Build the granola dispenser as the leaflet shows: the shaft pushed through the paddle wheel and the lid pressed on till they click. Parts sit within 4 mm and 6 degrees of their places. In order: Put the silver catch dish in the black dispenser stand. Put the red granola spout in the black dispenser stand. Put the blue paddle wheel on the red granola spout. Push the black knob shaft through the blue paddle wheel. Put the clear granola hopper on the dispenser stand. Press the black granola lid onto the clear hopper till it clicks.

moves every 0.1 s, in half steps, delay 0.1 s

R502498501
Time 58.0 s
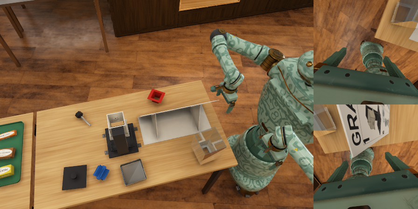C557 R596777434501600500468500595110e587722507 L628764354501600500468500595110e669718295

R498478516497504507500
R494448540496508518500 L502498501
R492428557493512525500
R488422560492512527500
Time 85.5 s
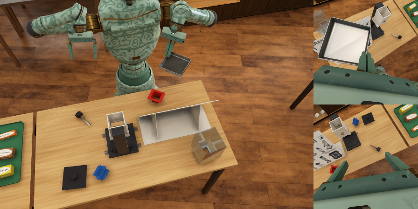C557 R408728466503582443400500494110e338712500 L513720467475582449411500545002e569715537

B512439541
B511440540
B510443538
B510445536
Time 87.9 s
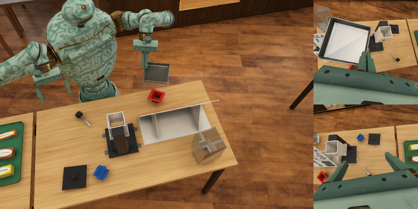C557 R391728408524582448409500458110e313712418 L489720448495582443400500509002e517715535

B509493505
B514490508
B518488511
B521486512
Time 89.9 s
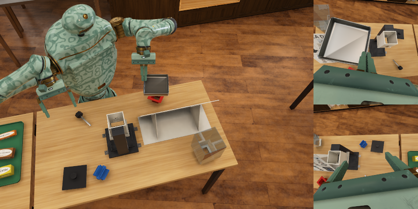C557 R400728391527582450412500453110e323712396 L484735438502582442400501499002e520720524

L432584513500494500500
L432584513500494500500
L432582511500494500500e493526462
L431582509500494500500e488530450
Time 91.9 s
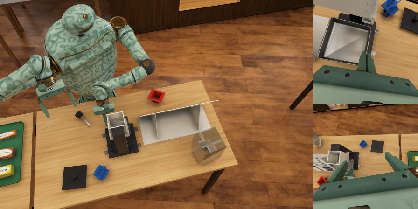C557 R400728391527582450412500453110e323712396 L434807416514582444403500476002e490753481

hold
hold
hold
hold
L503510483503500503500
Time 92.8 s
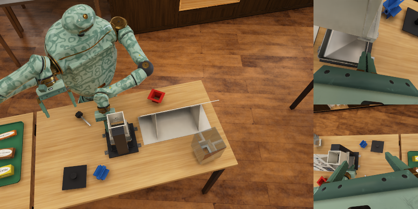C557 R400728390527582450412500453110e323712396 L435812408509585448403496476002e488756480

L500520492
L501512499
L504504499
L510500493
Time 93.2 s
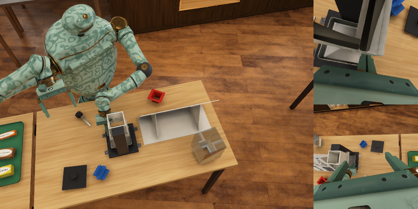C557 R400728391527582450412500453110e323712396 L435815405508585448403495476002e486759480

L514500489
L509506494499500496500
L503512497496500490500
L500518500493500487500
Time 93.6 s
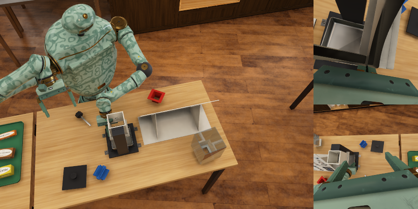C557 R400728391527582450412500453110e322712396 L437817404511585448403497476002e485760480

L499516501493500490500
L499510501
L497506503
hold
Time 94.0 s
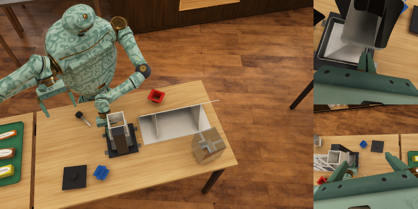C557 R400728391527582450412500453110e323712396 L436819404514582445403500476002e484761479

hold
L497506503500500500528
hold
hold
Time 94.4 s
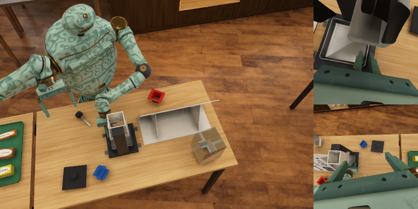C557 R400728391527582450412500453110e323712396 L437819405514582445403501476030e484762480

hold
L498482510500502500500
L501454524e521470502
L518444541501504499500
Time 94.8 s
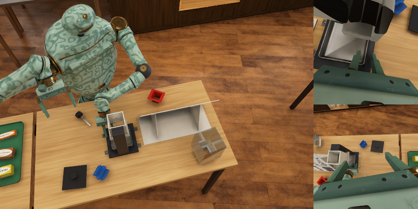C557 R400728391527582450412500453110e323713396 L436815407514582444403501477030e486759480

L543452556503510500500
L563460564504514501500
L573466569504516501500
L573472571503516500500
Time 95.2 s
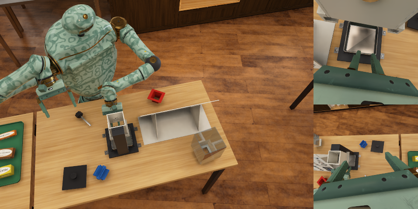C557 R400728391527582450412500453110e323713396 L446807418509583445401501485030e498754487

L571476573503516500500
L571480576506516500500
L571482579506516500500e558474605
L568486581504518501500e548478615
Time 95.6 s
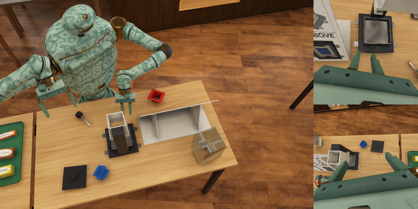C557 R400728391527582450412500453110e322713396 L462802434502584446400501497030e515749507

L567490583503518500500e538484622
L567492583504516499500
L570494583504516499500
L570496583506516500500
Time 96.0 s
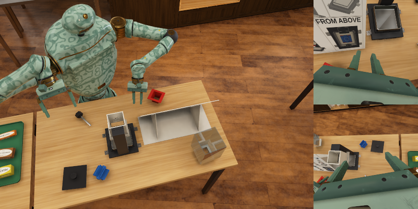C557 R400728391527582450412500453110e322712396 L479800454495586448401501511030e524745541

L570496583506516500500
L571498581503518500500
L571500579503518500500
L573502580504516499500
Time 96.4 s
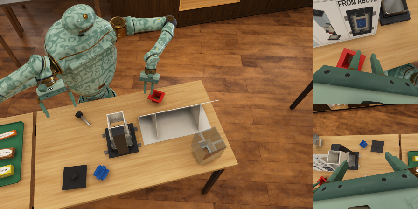C557 R400728391527582450412500453110e322712396 L492799469489586451403500523030e523742561

L573502580506516500500
L564502571506514500500
L550502557503512500500
L536502540501508499500
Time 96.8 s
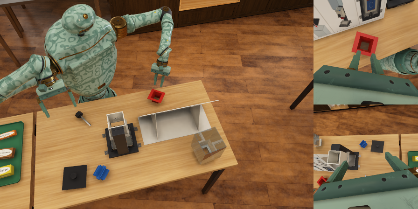C557 R400728391527582450412500453110e322712396 L507799485484588455406500534030e516741580

L522500523501504499500
L511500511
L503500506
L501500504
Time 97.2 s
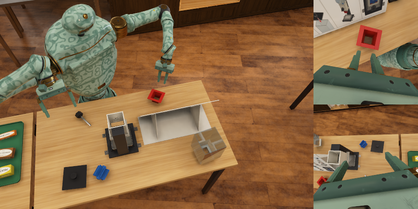C557 R400728391527582450412500453110e323712396 L511800490483588456407500536030e513740585

L501500501500502500500
hold
hold
hold
L499498501500500500540
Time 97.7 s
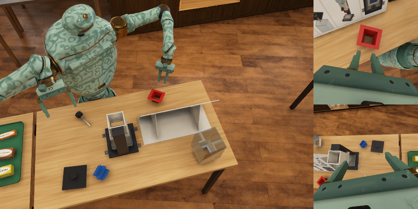C557 R400728391527582450412500453110e323712396 L511800490482588456407500537030e513740585

L499498501500500500540
L500500500500500500540
L500500500500500500540
L500500500500500500532
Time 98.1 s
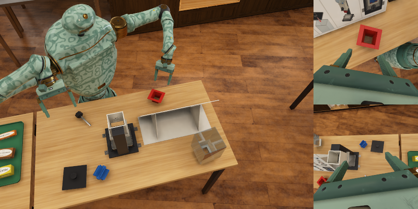C557 R400728391527582450412500453110e323712396 L511800490482588456407500537108e513740585

hold
L493514493
L482538479
L478554469
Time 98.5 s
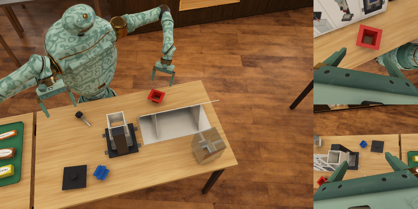C557 R400728391527582450412500453110e323712396 L510802489482588456407500537110e513740584

L481554469
L485544476500500500500e516510465
L489532483
L494520489
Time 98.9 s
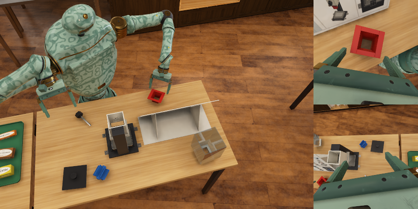C557 R400728391527582450412500453110e323712396 L506814482482588456407499537110e518744575

L497512494
L499506499
hold
hold
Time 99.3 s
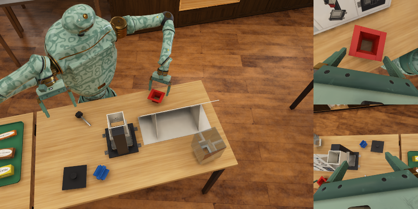C557 R400728391527582450412500453110e323712396 L506816481482588456407500537110e518745574

hold
L500500500500500500460
L500500500500500500460
L499498499500500500460
L499498501500500500490
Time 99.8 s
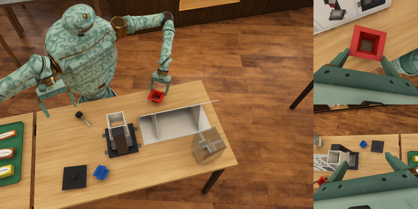C557 R400728391527582450412500453110e323712396 L506816481482588456407500537091e518745574

L497482500500500500490
L497450497500498500490
L487426487500494500500
L473418473500488500500
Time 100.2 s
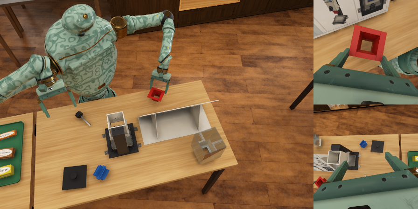C557 R400728391527582450412500453110e323712396 L505809480483588456407500536091e518744575

L462416459500484500500
L455418454500480500500
L447426451500478500500
L437438447500478500500e522464422
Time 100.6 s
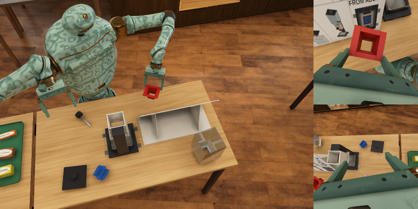C557 R400728391527582450412500453110e323712396 L495789470490589455402500521091e522737565

L428454444499478501500e518460407
L420470444499476501500
L414486447499478501500
L413500448499478501500
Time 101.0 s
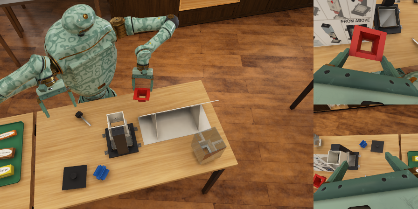C557 R400728391527582450412500453110e323712396 L478782458498589454400500504091e524729540

L411508450499478501500
L411512450500480500500
L413512451500480500500
L417512452499482501500
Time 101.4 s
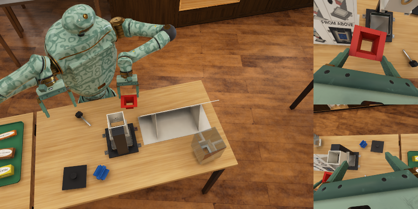C557 R400728391527582450412500453110e323712396 L461785449505589454401501490091e519725518

L427512454499484501500
L435510454499484501500
L454506458499488501500
L479502464499494501500
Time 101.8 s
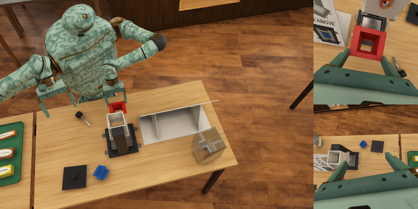C557 R400728390527582450412500453110e323712396 L445788437511589455403500476091e503721492

L499500473
L503500483
hold
L500498497
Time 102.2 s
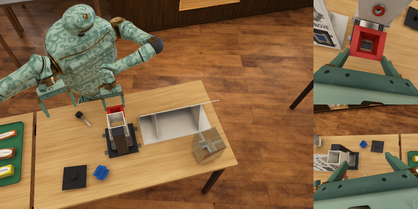C557 R400728391527582450412500453110e323712396 L445788433511588455403500476091e501722490

hold
hold
hold
hold
L499500496500508500500
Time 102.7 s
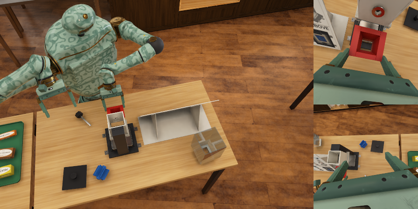C557 R400728391527582450412500453110e323712396 L445788433511588455403500476091e501722490

L497502491499516499500
L496502490499518499500
L497502489500516500500
L499500487500510500500
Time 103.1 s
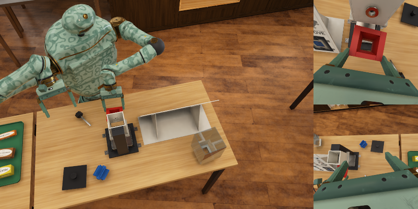C557 R400728391527582450412500453110e323712396 L444788431506588454401500488091e503725491

L502498487
L503494492
L503492497
L510494502
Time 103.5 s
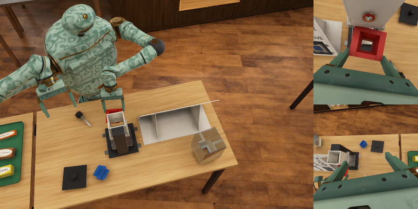C557 R400728391527582450412500453110e323712396 L445788428505588453401500489091e503726491

L518496504
L520498506499498499500
L516498502499496499500
L504498496499488499500
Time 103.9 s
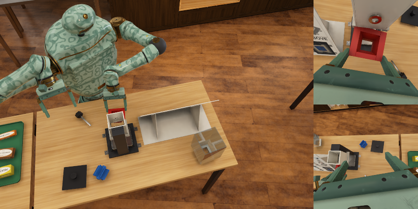C557 R400728391527582450412500453110e323712396 L448788429505588454401500489091e505726493

L496498490499480499500
L496498487499480499500
L499498490499486499500
L500498494
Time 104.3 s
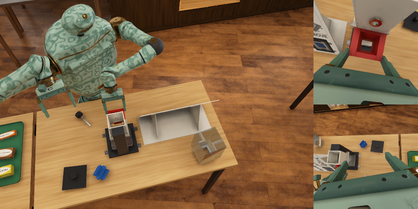C557 R400728391527582450412500453110e322712396 L447788427510589455402500478091e502724490

hold
hold
L507498482
L512500463
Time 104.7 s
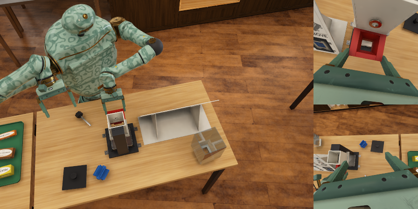C557 R400728391527582450412500453110e323712396 L447788426511588455403500477091e501724489

L512500458
L510500459500496500500
L509498463
L509498472
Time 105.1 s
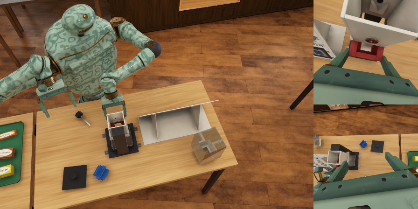C557 R400728391527582450412500453110e323712396 L449788416511589455403500476091e498726486

L504500482
L503500489
hold
hold
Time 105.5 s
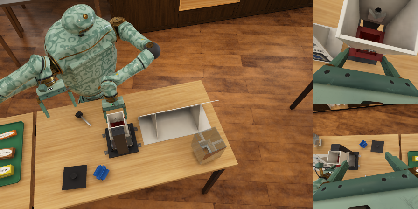C557 R400728391527582450412500453110e323712396 L449788413511589455403500476091e497727485

hold
L500498503500500500510
L500498503500500500509
hold
L500500500
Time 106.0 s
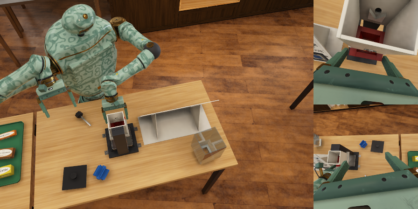C557 R400728391527582450412500453110e323712396 L450788413511589455403500476100e497727485

L499500504
L496500516
L493498524
L493498527
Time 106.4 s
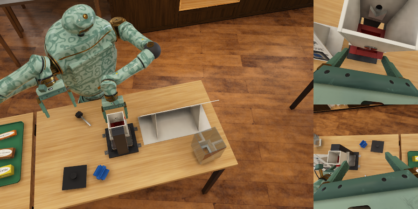C557 R400728391527582450412500453110e323712396 L449788416511589455403500476100e498726486

L496500518
L497500508
hold
hold
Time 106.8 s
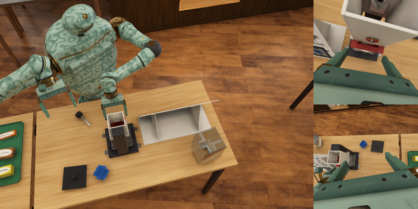C557 R400728391527582450412500453110e323712396 L448788419511589455403500476100e499726487

L500498500500500500460
L500498500500500500460
L500500500500500500460
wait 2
L500498503500500500460
L500498503500500500477
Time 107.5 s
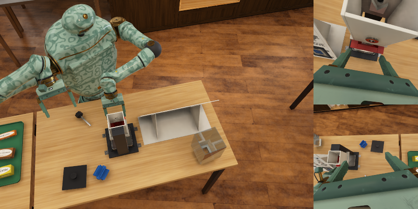C557 R400728391527582450412500453110e323712396 L448788419511589455403500476060e499726487

hold
L500500497
L502500490
L504498482
